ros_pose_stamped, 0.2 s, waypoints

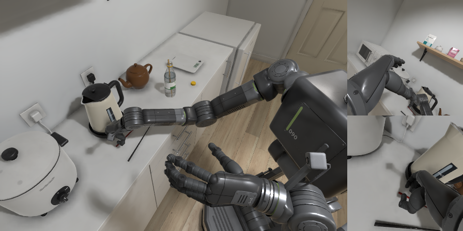R 659 -327 35, 9 7 -99, 67 -74 1, 9, tips 18 30 106, 18 64 107, 7 44 74, -10 40 66, -21 39 59. L 444 24 412, 37 -91 -18, -89 -29 -35, 96, tips 15 12 123, 21 -106 124, 4 -106 125, -13 -107 122, -28 -104 102. Camera 541 217 766, -17 -65 -74, -97 25 1
right_pose: {position: {x: 0.6594, y: -0.3272, z: 0.0351}, orientation: {x: -0.931, y: -0.361, z: -0.055, w: 0.018}}
right_gripper: {position: 0.0091}
right_thumb: {thumb_x: 0.0180, thumb_y: 0.0298, thumb_z: 0.1061}
right_index: {index_x: 0.0179, index_y: 0.0641, index_z: 0.1073}
right_middle: {middle_x: 0.0067, middle_y: 0.0436, middle_z: 0.0736}
right_ring: {ring_x: -0.0099, ring_y: 0.0402, ring_z: 0.0657}
right_little: {little_x: -0.0214, little_y: 0.0391, little_z: 0.0593}
left_pose: {position: {x: 0.4438, y: 0.0242, z: 0.4116}, orientation: {x: 0.549, y: -0.539, z: 0.587, w: 0.253}}
left_gripper: {position: 0.0960}
left_thumb: {thumb_x: 0.0150, thumb_y: 0.0120, thumb_z: 0.1231}
left_index: {index_x: 0.0211, index_y: -0.1056, index_z: 0.1242}
left_middle: {middle_x: 0.0039, middle_y: -0.1062, middle_z: 0.1253}
left_ring: {ring_x: -0.0126, ring_y: -0.1069, ring_z: 0.1215}
left_little: {little_x: -0.0282, little_y: -0.1044, little_z: 0.1022}

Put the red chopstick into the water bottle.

right_pose: {position: {x: 0.6584, y: -0.3311, z: 0.0252}, orientation: {x: -0.931, y: -0.360, z: -0.056, w: 0.020}}
right_gripper: {position: 0.0090}
right_thumb: {thumb_x: 0.0179, thumb_y: 0.0289, thumb_z: 0.1064}
right_middle: {middle_x: 0.0067, middle_y: 0.0433, middle_z: 0.0731}
right_ring: {ring_x: -0.0100, ring_y: 0.0402, ring_z: 0.0656}
right_little: {little_x: -0.0212, little_y: 0.0394, little_z: 0.0589}
left_pose: {position: {x: 0.4439, y: 0.0242, z: 0.4115}, orientation: {x: 0.549, y: -0.539, z: 0.587, w: 0.252}}
